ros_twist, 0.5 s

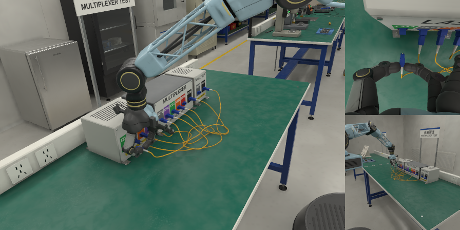R 882 338 71, 5 -7 -100, -29 -96 5, 6, tips 0 -16 156, 30 126 155, 0 13 159, -30 126 156. Camera 516 1005 585, 31 -83 -46, -95 -32 -7

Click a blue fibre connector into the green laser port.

twist: {linear: {x: 0.073, y: -0.020, z: -0.024}, angular: {x: -0.01, y: -0.01, z: -0.02}}
gripper: {position: 0.000}
thumb: {thumb_x: 0.000, thumb_y: 0.000, thumb_z: 0.000}
index: {index_x: 0.000, index_y: 0.000, index_z: 0.000}
middle: {middle_x: 0.000, middle_y: 0.000, middle_z: 0.000}
ring: {ring_x: 0.000, ring_y: 0.000, ring_z: 0.000}
